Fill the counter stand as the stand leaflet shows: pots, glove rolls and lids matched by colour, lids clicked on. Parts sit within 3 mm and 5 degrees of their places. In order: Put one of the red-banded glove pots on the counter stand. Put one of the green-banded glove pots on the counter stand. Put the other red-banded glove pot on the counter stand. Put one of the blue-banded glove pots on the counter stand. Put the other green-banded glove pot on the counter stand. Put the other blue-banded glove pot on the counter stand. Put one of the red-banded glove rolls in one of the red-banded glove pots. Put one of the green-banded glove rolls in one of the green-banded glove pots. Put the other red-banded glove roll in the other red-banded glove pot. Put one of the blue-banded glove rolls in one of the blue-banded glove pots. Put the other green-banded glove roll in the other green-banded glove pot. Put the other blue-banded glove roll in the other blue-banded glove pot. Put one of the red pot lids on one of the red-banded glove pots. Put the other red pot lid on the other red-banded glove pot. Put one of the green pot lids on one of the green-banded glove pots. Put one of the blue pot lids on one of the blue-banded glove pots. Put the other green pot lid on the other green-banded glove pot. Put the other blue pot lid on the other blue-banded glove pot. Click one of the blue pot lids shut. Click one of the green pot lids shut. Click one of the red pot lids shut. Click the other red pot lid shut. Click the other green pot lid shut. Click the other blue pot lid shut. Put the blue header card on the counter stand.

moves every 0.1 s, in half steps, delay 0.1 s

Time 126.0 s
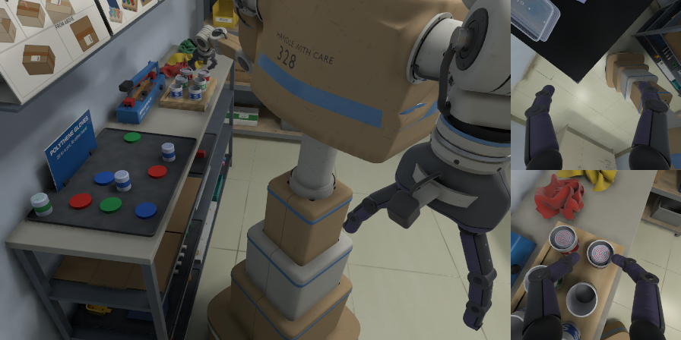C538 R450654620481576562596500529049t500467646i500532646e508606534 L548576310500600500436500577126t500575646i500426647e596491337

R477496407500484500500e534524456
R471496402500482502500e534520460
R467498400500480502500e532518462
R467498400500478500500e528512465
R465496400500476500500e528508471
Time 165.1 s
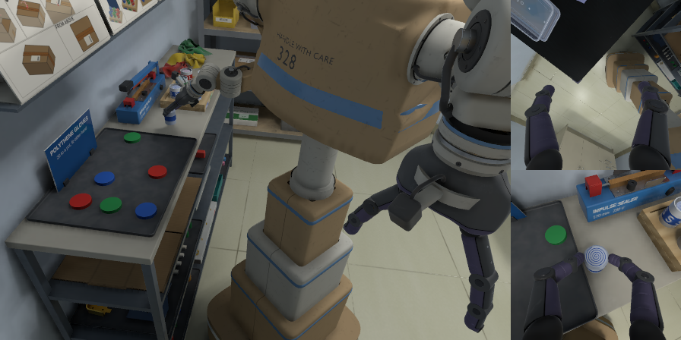C538 R435654534440571536552501586034t500475646i500526646e534602529 L548576309500600500436500577126t500575646i500426647e596491337

R521470603500526500500e512462541
R527472600500524500500e526478509
R535472600500524500500e529496482
R539472596500522500500e522510469
R537472598500520500500e506520468
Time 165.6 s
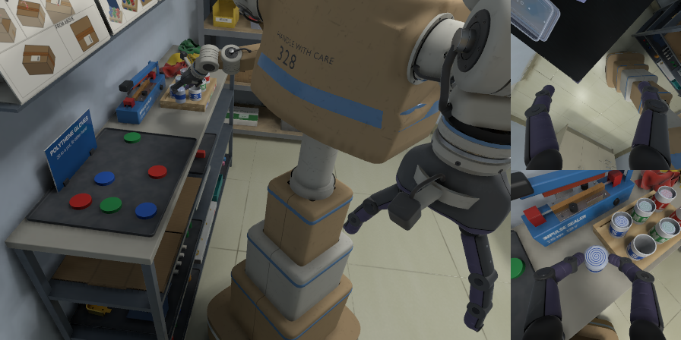C538 R442647562450571549570500571034t500475646i500526646e539598531 L548576309500600500436500577126t500575646i500426647e596491337

R533476598500518500500e487526475
R526484583500514500500e477526483
R515492563500510500500e473524487
R508496540e477520489
R503500518502502498500e486512491
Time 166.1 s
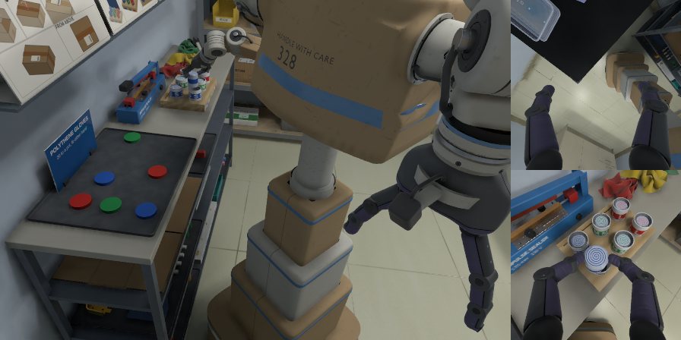C538 R448643584456571555579501561034t500475646i500526646e534604526 L548576309500600500436500577126t500575646i500426647e596491337

R502500506e494506494
hold
hold
hold
hold
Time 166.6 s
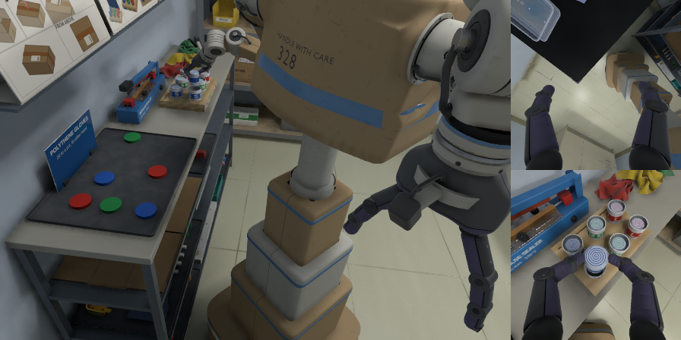C538 R449643585457571556579500561034t500475646i500526646e533605525 L548576309500600500436500577126t500575646i500426647e596491337

hold
R502498500
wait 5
R502512502
R502528502
R502538502
R502546502
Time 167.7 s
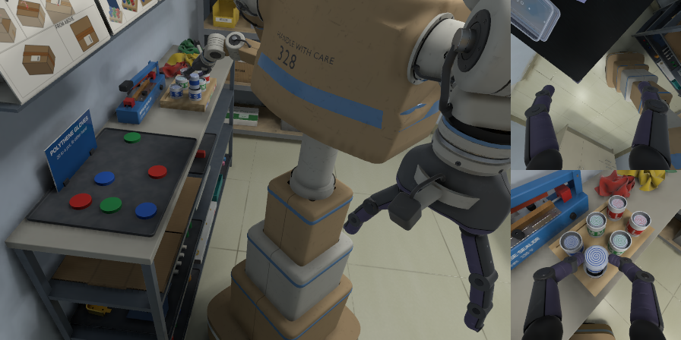C538 R449647586457571556579500561034t500475646i500526646e534605524 L548576309500600500436500577126t500575646i500426647e596491337

R502542500
R502530500
R502516500
hold
hold
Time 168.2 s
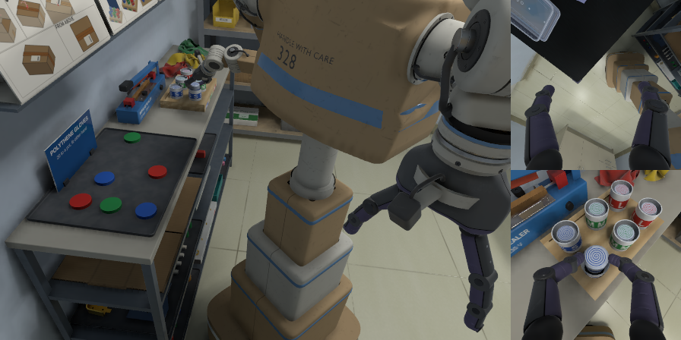C538 R449656586457571556579500561034t500475646i500526646e533607521 L548576309500600500436500577126t500575646i500426647e596491337

hold
Rt500505499i500491498
Rt500501500i500499500
Rt500498500i500502500
Rt500496500i500504500
Rt500494500i500506500
Rt500494500
Rt500497500i500503500
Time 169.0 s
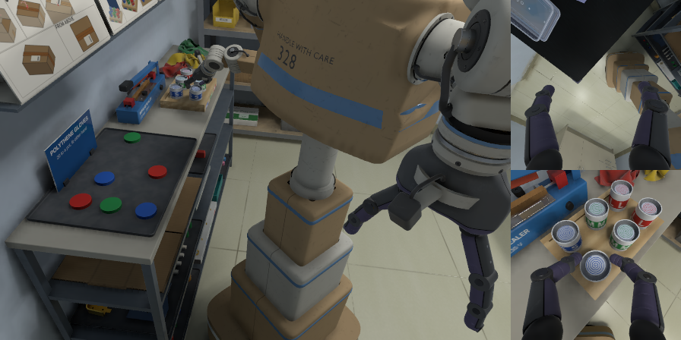C538 R449656586457571556579500561044t500469646i500530647e533607521 L548576309500600500436500577126t500575646i500426647e596491337

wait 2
R500496500
R500490500
R502486502
R502488502
hold
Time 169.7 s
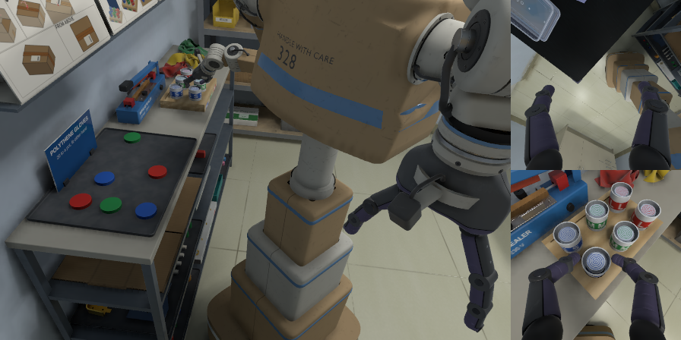C538 R449655585457571556579500561048t500467646i500532647e533607521 L548576309500600500436500577126t500575646i500426647e596491337

hold
hold
R497488488500498502500t500491500i500509500
R490480469500494502500
R481482445502488502500t500492500i500508500e513500489
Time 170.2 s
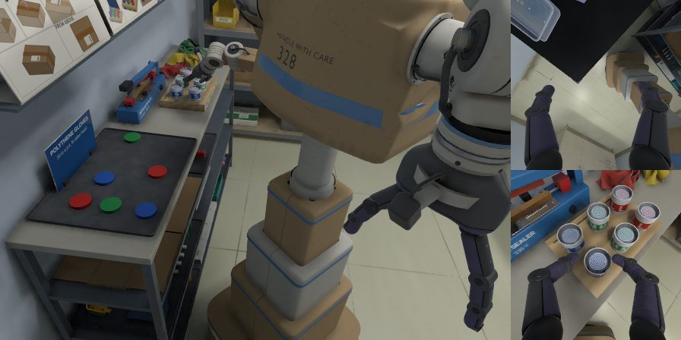C538 R448652582455571555578500563060t500461646i500538647e534607520 L548576309500600500436500577126t500575646i500426647e596491337

R474490425502482502500
R469498410502478502500
R465504404502474502500
R463508400504472504500
R465508402504472504500
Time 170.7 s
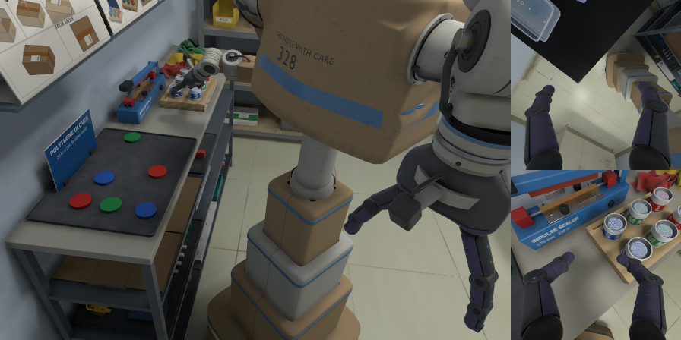C538 R438652557443568546563500578066t500458646i500541647e537609511 L548576309500600500436500577126t500575646i500426647e596491338

R465508404502470504500
R465510402502468504500e501502480
R465510404502466504500e502496506
R465510402502464504500e497498510
R465510404500464504500
